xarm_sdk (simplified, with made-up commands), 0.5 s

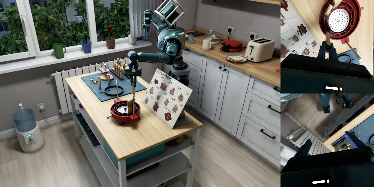R 248 -151 360, -1 0 -100, -1 100 0, 110. L 367 666 243, 0 0 -100, 98 -18 0, 11. Base. Camera 315 2151 1000, 0 -87 -49, -100 0 -1
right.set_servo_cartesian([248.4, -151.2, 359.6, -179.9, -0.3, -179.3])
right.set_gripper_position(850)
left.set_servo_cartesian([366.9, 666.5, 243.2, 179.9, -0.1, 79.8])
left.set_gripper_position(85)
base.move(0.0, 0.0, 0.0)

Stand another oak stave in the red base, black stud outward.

right.set_servo_cartesian([248.5, -151.2, 359.6, -179.8, -0.4, -179.4])
left.set_servo_cartesian([357.1, 726.2, 203.1, 180.1, -0.3, 89.7])
left.set_gripper_position(0)
